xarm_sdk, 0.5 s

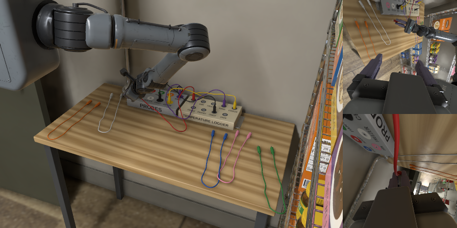R 473 -123 113, 43 67 -60, -87 13 -48, 12. L 350 144 372, 3 -73 -68, -32 -65 69, 94. Base. Camera -647 -811 844, 77 33 -54, 39 -92 0
right.set_servo_cartesian([473.0, -123.2, 113.0, -141.5, 39.9, -71.6])
right.set_gripper_position(105)
left.set_servo_cartesian([349.9, 144.4, 372.4, 134.8, -14.6, -12.0])
left.set_gripper_position(850)
base.move(0.0, 0.0, 0.0)

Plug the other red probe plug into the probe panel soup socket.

right.set_servo_cartesian([539.7, -130.8, 211.6, -139.5, -9.2, -63.1])
right.set_gripper_position(4)
left.set_servo_cartesian([350.4, 144.6, 372.6, 134.9, -14.6, -12.0])
base.move(0.1, -0.1, 0.0)
